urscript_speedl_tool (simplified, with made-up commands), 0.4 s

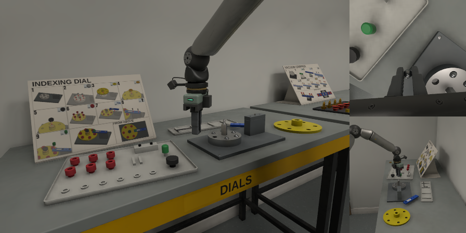R 60 183 607, -4 100 2, 42 0 91, 14. Camera 260, -1 22 98, 100 6 0

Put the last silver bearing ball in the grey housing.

speedl(in_tool([-0.091, 0.131, 0.024, 0.01, -0.08, 0.10]), a=5)
rq_move(255)
